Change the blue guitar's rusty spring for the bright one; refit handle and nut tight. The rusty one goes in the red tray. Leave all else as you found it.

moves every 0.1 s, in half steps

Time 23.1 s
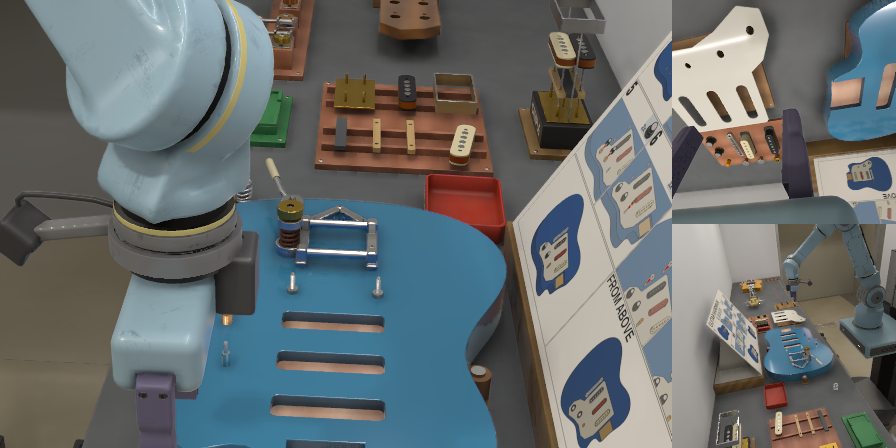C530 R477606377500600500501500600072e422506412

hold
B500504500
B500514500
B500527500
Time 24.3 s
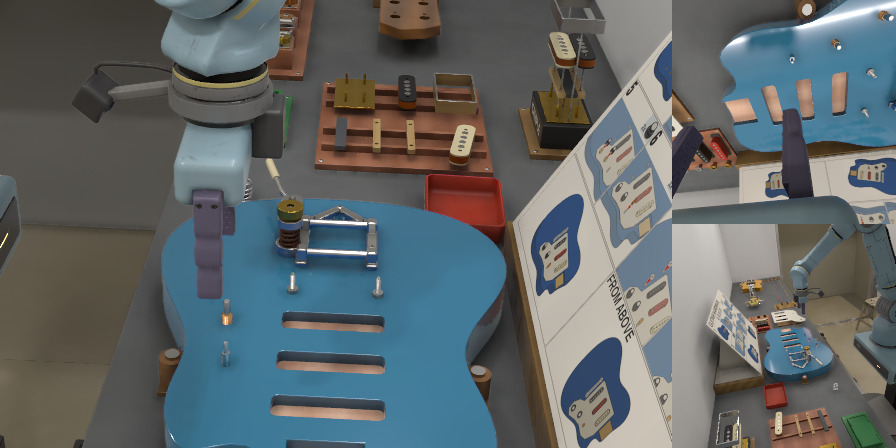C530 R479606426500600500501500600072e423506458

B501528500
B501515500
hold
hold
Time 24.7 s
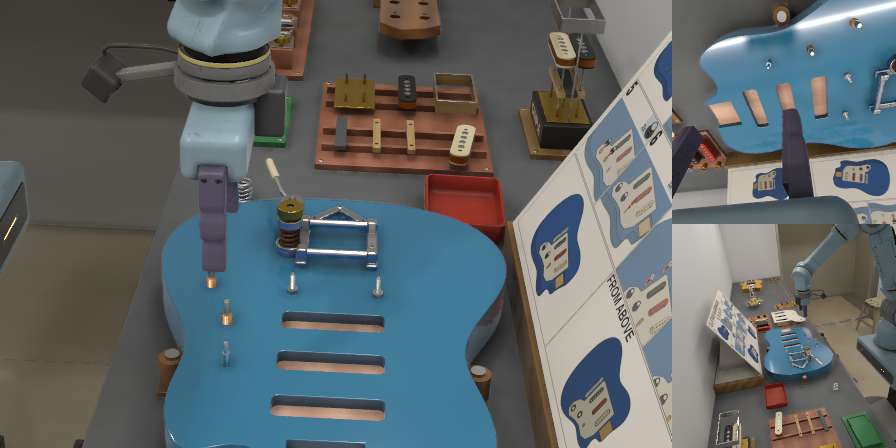C530 R479606432500600500501500600072e423506467

hold
hold
hold
hold
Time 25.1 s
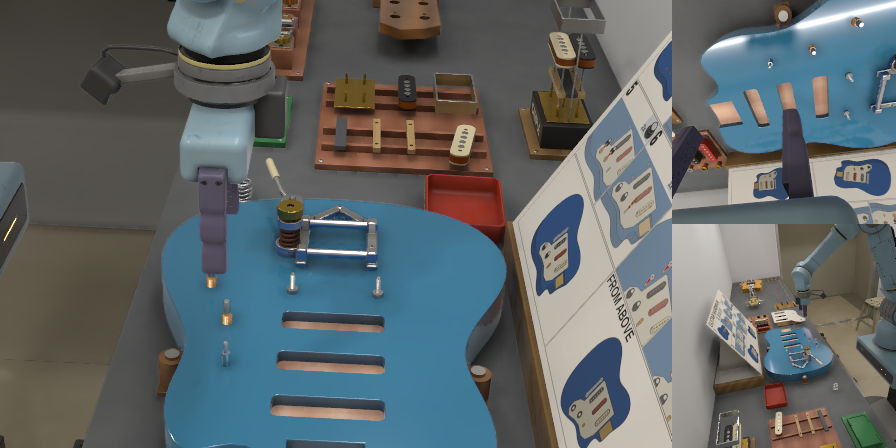C530 R479606431500600500501500600072e423506466

R504502515500510500500
R508504532500524500500
R516506555499540502500
R521508572499552502500
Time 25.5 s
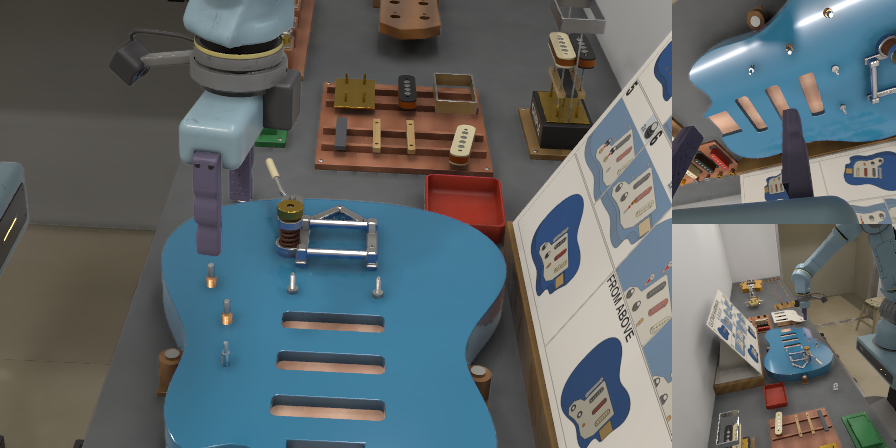C530 R481607440500600500524500597072e424507470

R523510582500556500500
R524510580500558500500
R526510576500560500500
R527512575500560500500
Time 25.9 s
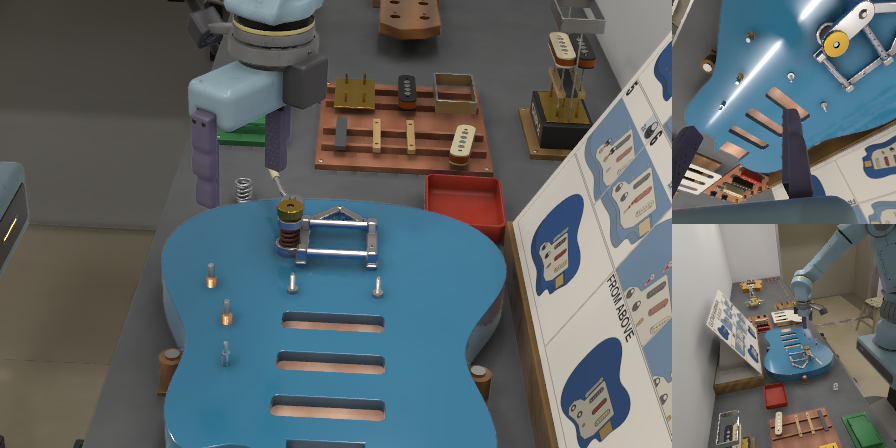C530 R487609458500600500563500577072e426508479

R527510575500560500500
R525510574500560500500
R524510571500558500500
R523510567500556500500
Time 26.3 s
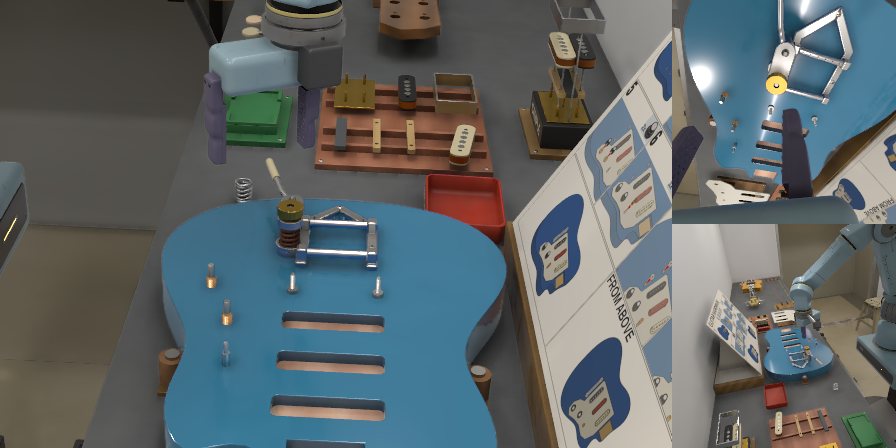C530 R492611473500600500591501542072e429511490

R518508549500544500500
R514506534501530498500
R506502516501514498500
hold
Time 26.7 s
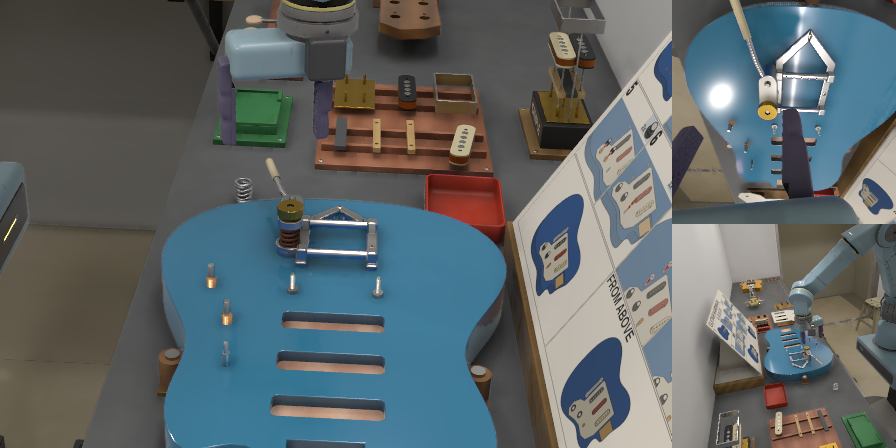C530 R494612480500600500597500524072e431513496

hold
hold
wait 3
R499500497
hold
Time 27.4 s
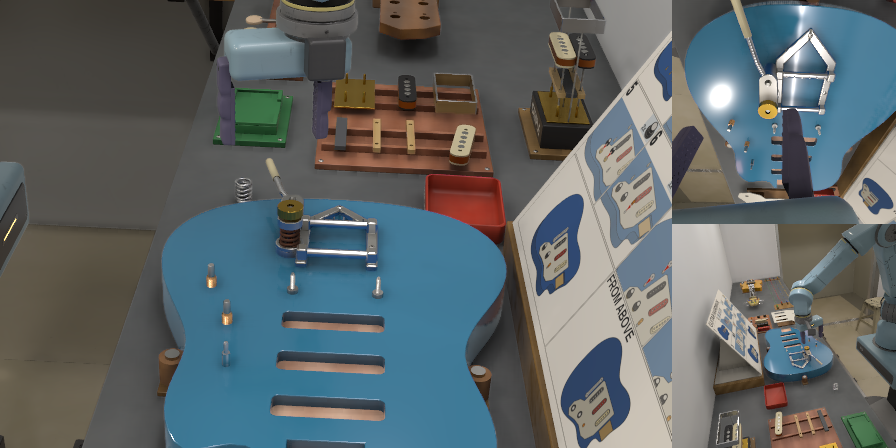C530 R494612479500600500597500525072e430513496

hold
hold
R501504494500520500460
R501506487500544500460e509510519
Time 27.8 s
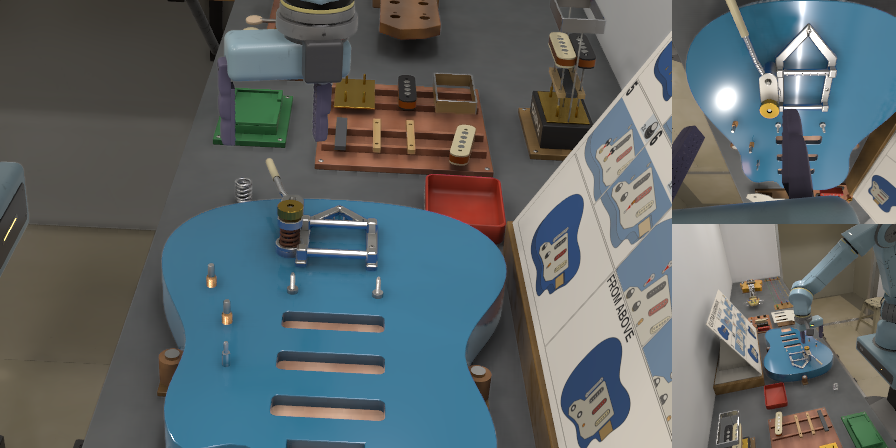C530 R494613478500600500599500514067e431514496

R499510478500570500460
R496514470500592500500
R495514467500602500500
R490514472500602500500
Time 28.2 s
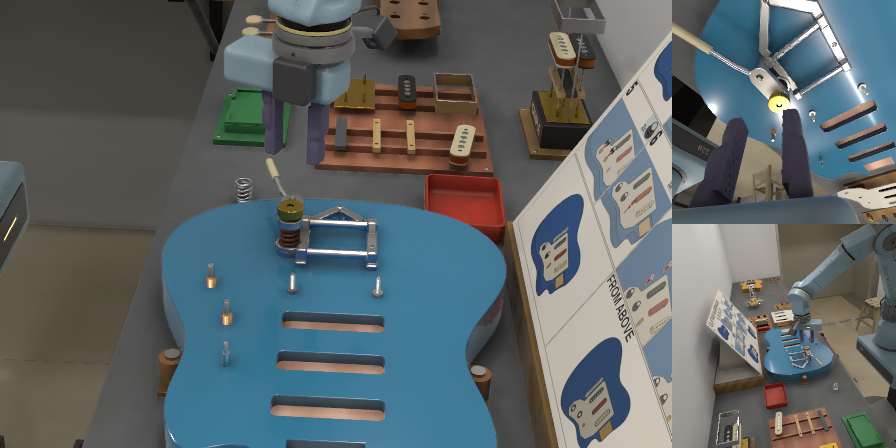C530 R494615472500600500585500448031e434517502

R488514477500600500500
R485516478500604500500
R486516481500604500500
R487514486500602500500
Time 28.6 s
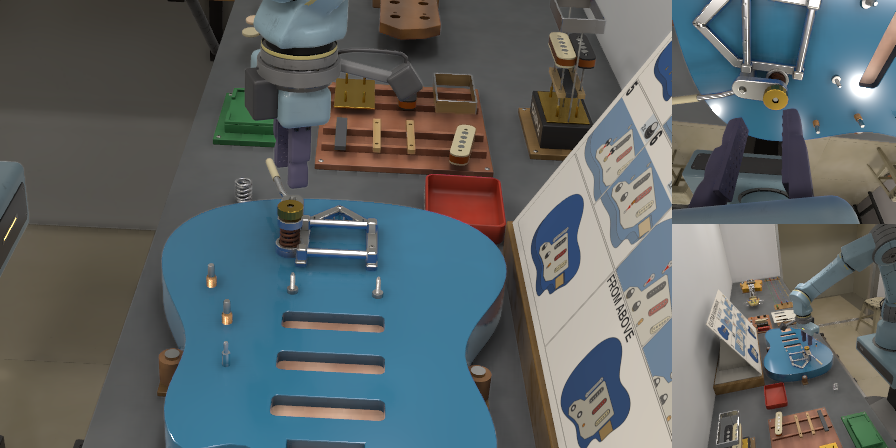C530 R490619468500600500523500403031e437523511

R487514490500602500500e517548555
R488514493498598499500e519552556
R492512494498578499500
R495506496500554500500
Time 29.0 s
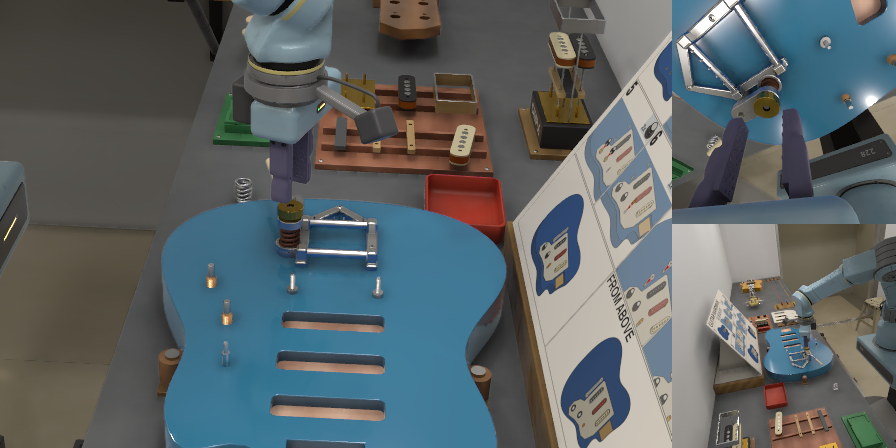C530 R488621466500600500459500409031e441533522

R498504499500528500500
hold
hold
hold
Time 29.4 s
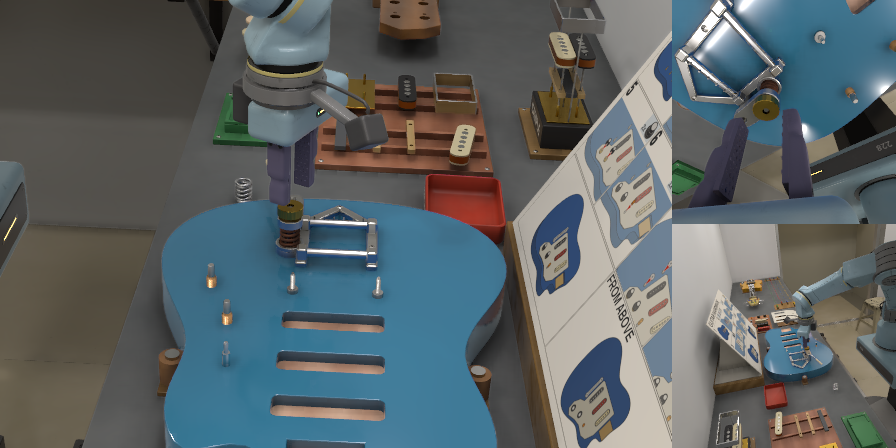C530 R488622466500600500452500412031e442535524

R499510502
R498520504
R501524503
R499522502
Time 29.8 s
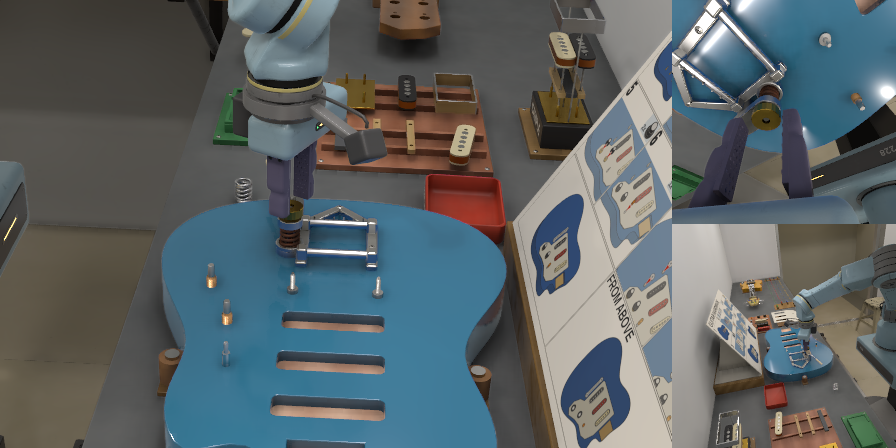C530 R488626467500600500452500412031e443537524

R501514503
R503506503
hold
hold
R500498500500500500483
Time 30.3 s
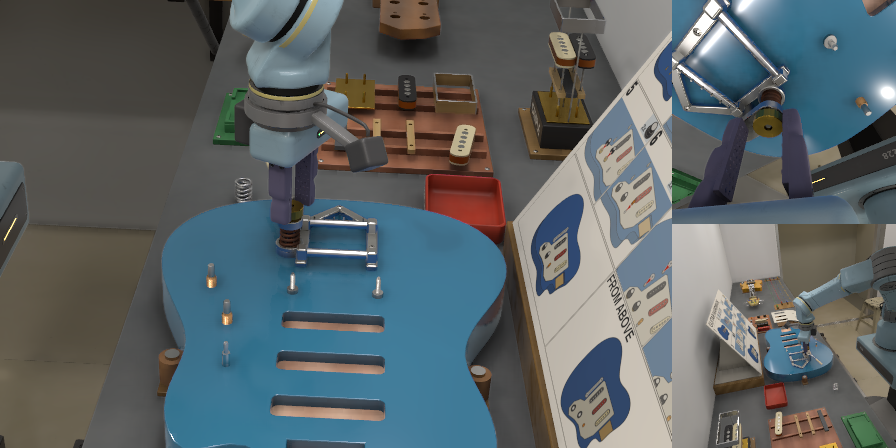C530 R488627467500600500452500412031e444538525

hold
hold
hold
hold
